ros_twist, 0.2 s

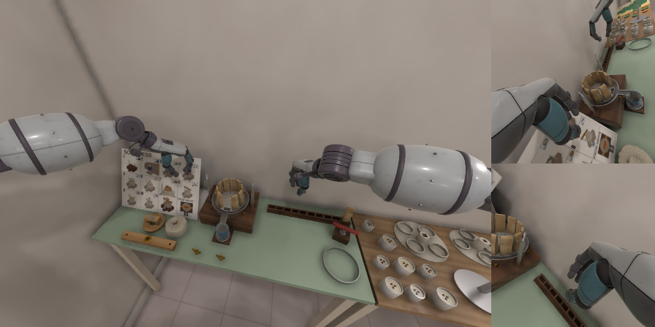R 670 -147 234, 4 1 -100, 97 22 4, 24, tips 22 36 153, 33 80 154, 9 80 154. L 682 338 263, 1 0 -100, -62 78 0, 20, tips 22 -38 153, 33 -78 154, 9 -78 155. Base. Head 6 38. Camera 155 9 746, 78 8 -62, 11 -99 0

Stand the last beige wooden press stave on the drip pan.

right_twist: {linear: {x: 0.020, y: -0.263, z: -0.067}, angular: {x: 0.00, y: 0.01, z: -0.37}}
right_gripper: {position: 0.024}
right_thumb: {thumb_x: 0.000, thumb_y: 0.000, thumb_z: 0.000}
right_index: {index_x: 0.000, index_y: 0.000, index_z: 0.000}
right_middle: {middle_x: 0.000, middle_y: 0.000, middle_z: 0.000}
left_twist: {linear: {x: 0.000, y: 0.000, z: 0.000}, angular: {x: 0.00, y: 0.00, z: 0.00}}
left_gripper: {position: 0.020}
left_thumb: {thumb_x: 0.000, thumb_y: 0.000, thumb_z: 0.000}
left_index: {index_x: 0.000, index_y: 0.000, index_z: 0.000}
left_middle: {middle_x: 0.000, middle_y: 0.000, middle_z: 0.000}
cmd_vel: {linear: {x: 0.000, y: 0.000}, angular: {z: 0.00}}
head: {pan: 0.00, tilt: 0.00}
